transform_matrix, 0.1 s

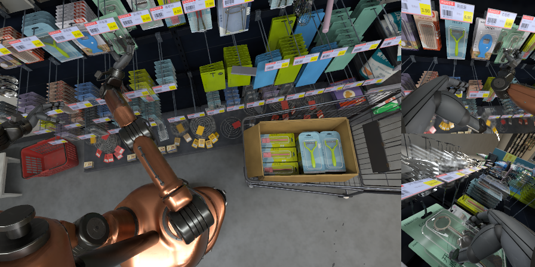R 739 17 1326, 90 8 43, 8 -100 2, 56, tips 13 5 104, 17 74 105, 4 73 105, -11 73 102. L 474 257 1318, 6 -79 -61, -93 -26 25, 81, tips 13 10 103, 18 -89 104, 3 -89 105, -11 -90 102. Camera 57 -310 2054, 30 8 -95, -15 -98 -13
right matrix: -0.429 0.080 0.900 0.739 -0.017 -0.997 0.080 0.017 0.903 0.019 0.429 1.326; gripper: 0.056; thumb: 0.013 0.005 0.104; index: 0.017 0.074 0.105; middle: 0.004 0.073 0.105; ring: -0.011 0.073 0.102
left matrix: 0.355 -0.933 0.063 0.474 -0.551 -0.263 -0.792 0.257 0.755 0.246 -0.607 1.318; gripper: 0.081; thumb: 0.013 0.010 0.103; index: 0.018 -0.089 0.104; middle: 0.003 -0.089 0.105; ring: -0.011 -0.090 0.102

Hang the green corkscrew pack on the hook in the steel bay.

right matrix: -0.446 0.105 0.889 0.744 -0.032 -0.994 0.102 0.018 0.895 0.017 0.446 1.324; gripper: 0.042; thumb: 0.013 0.023 0.103; index: 0.017 0.065 0.105; middle: 0.004 0.068 0.104; ring: -0.010 0.070 0.102
